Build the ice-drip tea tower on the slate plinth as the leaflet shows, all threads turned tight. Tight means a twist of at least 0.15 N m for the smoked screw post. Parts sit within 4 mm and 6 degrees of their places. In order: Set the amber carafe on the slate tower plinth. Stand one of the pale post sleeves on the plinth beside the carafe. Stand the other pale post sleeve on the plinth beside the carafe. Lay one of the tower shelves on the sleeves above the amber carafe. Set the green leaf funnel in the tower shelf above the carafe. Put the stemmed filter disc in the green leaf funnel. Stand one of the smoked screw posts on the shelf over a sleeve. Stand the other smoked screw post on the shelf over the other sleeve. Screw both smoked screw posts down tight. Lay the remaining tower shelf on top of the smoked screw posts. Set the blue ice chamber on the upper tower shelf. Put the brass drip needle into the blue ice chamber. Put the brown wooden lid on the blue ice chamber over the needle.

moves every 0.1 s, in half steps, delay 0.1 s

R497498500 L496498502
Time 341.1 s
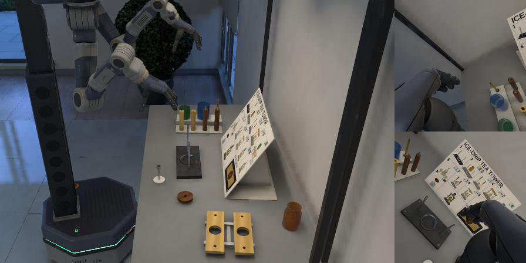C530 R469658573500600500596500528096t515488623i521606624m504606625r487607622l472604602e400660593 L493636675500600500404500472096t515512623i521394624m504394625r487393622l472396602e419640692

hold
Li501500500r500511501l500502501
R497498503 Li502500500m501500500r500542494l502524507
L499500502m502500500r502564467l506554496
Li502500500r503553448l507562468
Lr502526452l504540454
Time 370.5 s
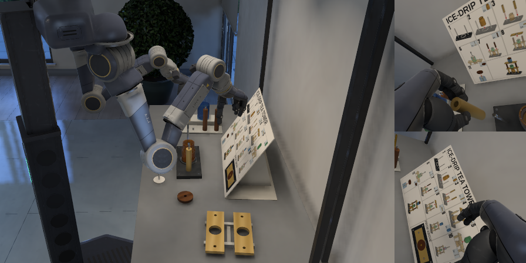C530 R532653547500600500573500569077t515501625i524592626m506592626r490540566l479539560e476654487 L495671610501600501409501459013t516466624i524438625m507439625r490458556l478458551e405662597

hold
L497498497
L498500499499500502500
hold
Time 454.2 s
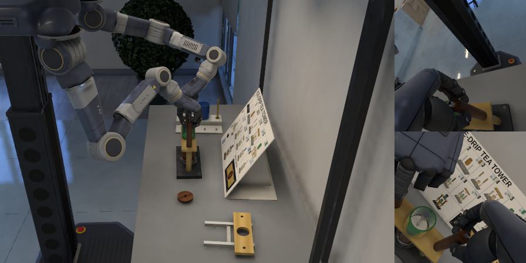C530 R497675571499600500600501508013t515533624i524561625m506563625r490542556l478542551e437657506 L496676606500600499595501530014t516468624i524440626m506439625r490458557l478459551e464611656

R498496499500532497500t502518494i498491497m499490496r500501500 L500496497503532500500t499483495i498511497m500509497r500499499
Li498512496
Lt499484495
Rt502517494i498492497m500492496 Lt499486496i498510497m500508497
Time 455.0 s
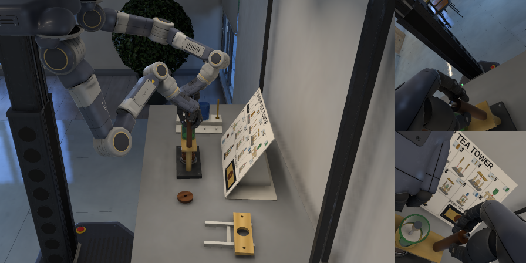C530 R498675571500600499600500504017t516531624i524563625m506563625r490543556l478542550e438656506 L497676606500600500597500526017t516469624i525437626m506436626r490457556l478458551e465611654

R498500496502402501500t499497500i500504500m500504500 L496500499500406500500t500504500i499497500m500497500
R497500497502396501500t500497500m500503500 L497500500500400500500t500505500i499494499m500496499r500501502l500501502e434532567
R497500500500394500500 L497500500498400499500t500503500i499495499r500502506l500501503
R498500499500394500500t500498500r500499502l500499501 L496498502498400499500t499502500i500497499r500500505l501503504e419528562
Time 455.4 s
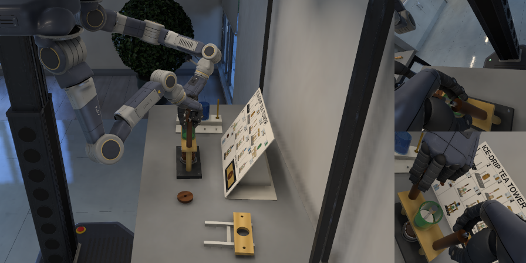C530 R498675571500600498569501572024t515528624i524567625m506567625r490543556l478542550e436655496 L497676606500600501553500585026t516474624i524432626m506433625r490459558l478459553e451618668

R498500499502394501500r500500504l501498505 L497498500500398500500r500501503l501501505
R498498499503394503500t500499500m501501500r500499504l500498504 L496498499500400500500i500501500r500500502
R498498499503396503500t500499500r500497504l501498506 L496498499500402500500r500500502l500500503e422518535
R498498499503398503500r500497504l500500503 L496500499500402500500r500500502
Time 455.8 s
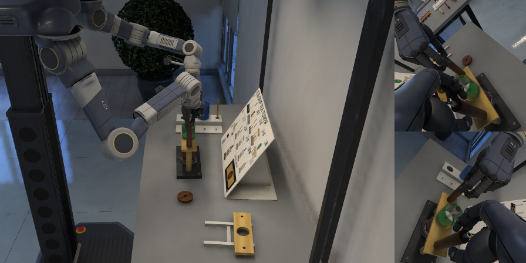C530 R498675570500600498497502600025t515527624i524567625m506568625r490541560l478540555e452644491 L496676606500600501480499598027t515474624i524432625m506432625r490459562l479461557e433623679

R500498500502402501500r500498504l500500503 L494500498500404500500r500500502l500500502e434542503
R500498500502404501500i499501500r500500502l500500502 L495498496498408499500r500500502
R500498500502404501500r500500502l501499502 L497498497500408500500r500500502e455564469
R500498500502400501500r500500502l501500501 L498498499500402500500
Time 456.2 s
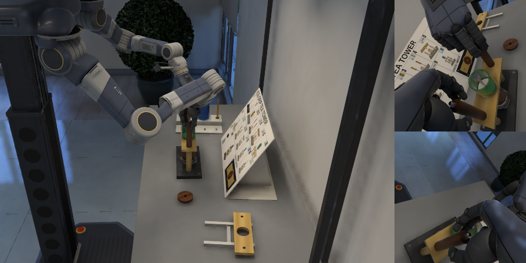C530 R498675571500600500430500572026t515526624i523568625m507568625r490540564l478539558e468632499 L496676606499600500421500561027t515474624i524432625m506432625r490459565l478461559e420633677

R498498499500398500500l501500501 L498500499501398498500r500501501
R497498500500396500500r500501501 L498500499503398500500r500501501
R499498502500416500500e528452572 L497500497502418501500
R500498500500458500500 L496502499502458501500
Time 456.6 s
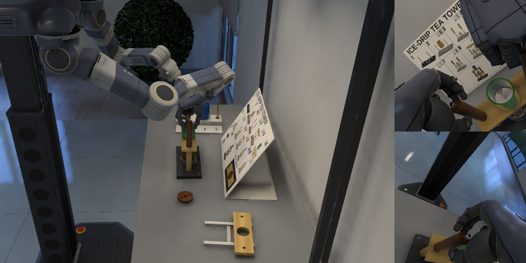C530 R498675571500600500400500507026t515526624i523568625m507568625r490540566l479539559e477621516 L496675606500600499400500494027t515474624i524432625m506432625r490460566l478461559e418649660

hold
hold
L497500497502500501500
hold
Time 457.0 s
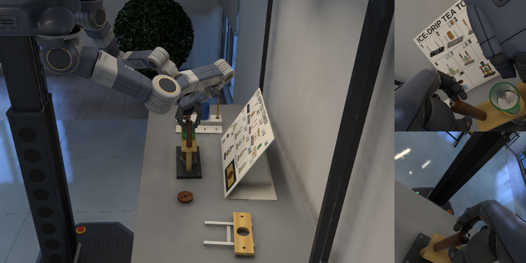C530 R498675571500600500400500502026t515526624i523568625m507568625r490540566l479539559e477620517 L496676606500600499401500489027t515474624i524432625m506432625r490460566l478461559e419649659

L497500500
L497500500
Rt500505500i500496500m500495500 Lt500496500i500505500m500504500
R497500497500502500500 L498500499500502500500
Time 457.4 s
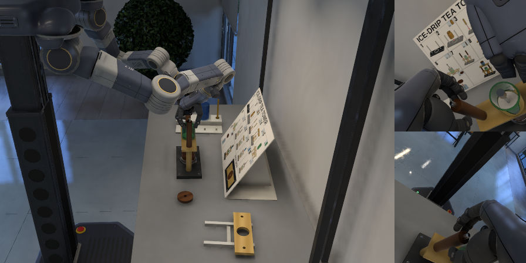C530 R498675571500600500400500502023t515528624i523566625m507566625r490540566l479539559e477620517 L496676606500600499401500489024t515473624i524434625m506434625r490460566l478461559e419649659

R497500497500504500500t500505500i500496500 L498500499500504500500t500496500i500505500m500504500
R498500499500506500500t500504500i500495500m500495500 L498500499501506498500t500496500i500505500m500504500
R498500499500506500500i500499500m500499500 L498500499501506498500i500503500m500504500
R498500499501508498500t501510497i500496499m499495498r500500498l500500498 L498500499500508500500t500496500i500501500
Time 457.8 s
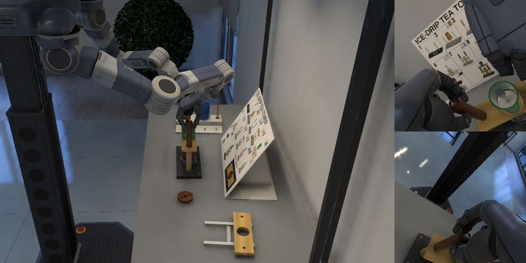C530 R498675571500600500400500506017t515531625i523562626m507563626r490540566l479539559e477620516 L496676606500600500400500493017t515470624i524438626m506437625r490460566l478461559e419649660

R498500499501524498500t501517494i499494497m499492496r500500497 L497500500500522500500t501491497i499505498m500503498r500500499l501500499
R497500497500554500500t501517494i499493498m499491496l501500497 L497498500500552500500t502481493i498510496m500508496r500500497l501500497e495462551
R497498497500580500500t501517494i499492497m500490496r500500497 L497498500500578500500t502479492i498512496m500509496
R497498497500594500500t502518494i499491498m500489496r500500497l501501498e460550425 L497498500500594500500t502477491i498512496m500510496r500500497
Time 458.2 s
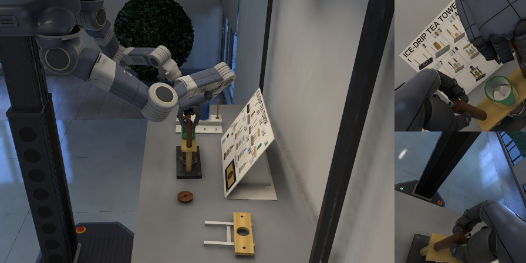C530 R498675571500600500409500542014t515534624i524562625m506563625r490540563l479539557e473626508 L496676606500600500404500529014t516467624i524439625m506439624r490460564l479461557e418641670

R497498497501600498500i499491497l500500498 L497498500500598500500t502476490i498513495m499511495r500500497l500500498
R497498497501598498500t502519493i498491497r500500497l500500498 L497498500499594502500t501477491l500500498e541426544
R497498497500596500500t502521492i498490497m499488495l500500498 L500498500499592502500t501478491r500500497l501499498
R497498497500598500500t502522491i498489496m499487494r500501497l500501498e431552458 L500498500498594499500t501479492i497512496m500511495r500500497l501499498
